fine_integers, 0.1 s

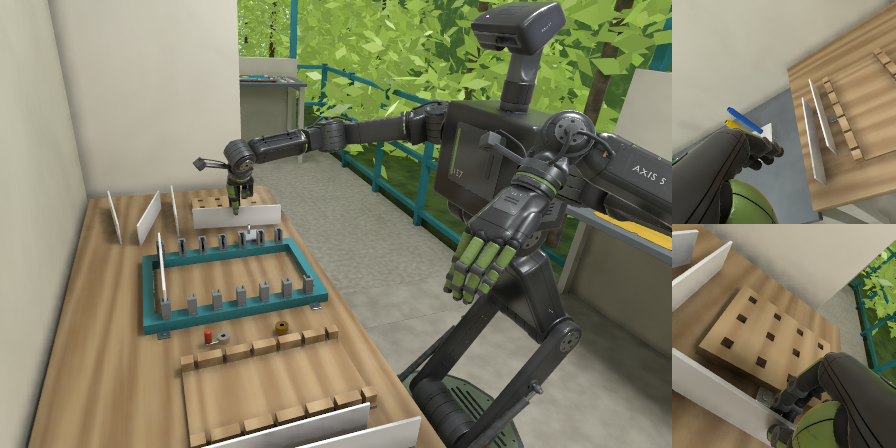R 567 -428 904, -1 0 -100, -14 -99 0, 0, tips 15 38 124, 23 53 126, 7 54 125, -10 40 62, -21 40 56. L 349 338 1106, 0 0 -100, -97 -25 0, 96, tips 15 12 123, 21 -106 124, 4 -106 125, -13 -107 122, -28 -104 102. Base. Camera 768 747 1434, -37 -82 -43, -92 38 7
56715,-42781,90430,-31304,2215,173,45,1516,3802,12387,2335,5307,12551,681,5386,12454,-981,4003,6153,-2089,3972,5599,34919,33839,110608,24816,-19228,-38,9600,1503,1197,12309,2111,-10565,12424,398,-10618,12530,-1256,-10691,12154,-2814,-10436,10223,0,0,0

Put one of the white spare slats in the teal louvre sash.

56783,-42676,93461,-31299,2223,176,0,1697,5045,11980,2182,4624,12296,616,4836,12184,-981,4003,5853,-2089,3972,5399,34886,33852,110617,24817,-19230,-41,9600,1501,1195,12310,2112,-10563,12425,398,-10616,12531,-1257,-10692,12153,-2815,-10435,10223,18,-9,1
